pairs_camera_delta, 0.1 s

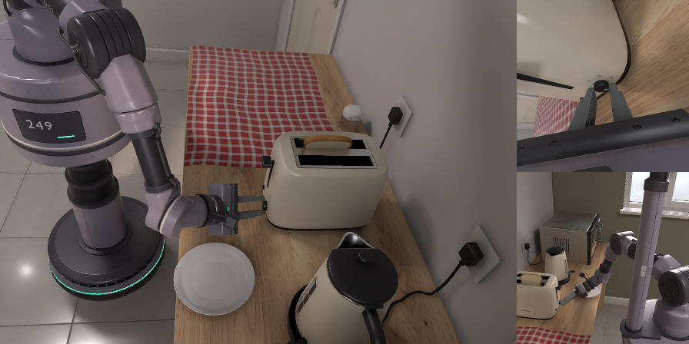R 0 82 947, 65 1 76, 0 100 -1, 23. Camera 764, 12 -70 -71

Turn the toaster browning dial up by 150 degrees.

position x=+1 y=+1 z=-2 rotation rx=+5.1 ry=+0.9 rz=+1.4 grip=+15
